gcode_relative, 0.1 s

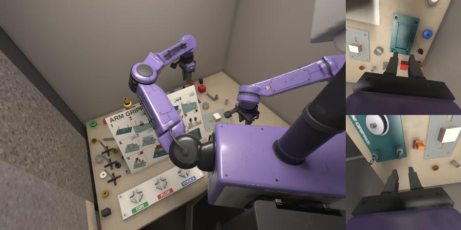R 342 -17 118, 13 -21 -97, 84 55 0, 29. L 592 280 171, 1 -1 -100, 83 55 0, 29. Base. Camera -155 229 747, 63 13 -77, 13 -99 -7

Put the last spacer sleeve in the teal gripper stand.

T1 G91 G1 X22.0 Y5.4 Z-4.6 A1.6 B0.9 C0.0 S40.4
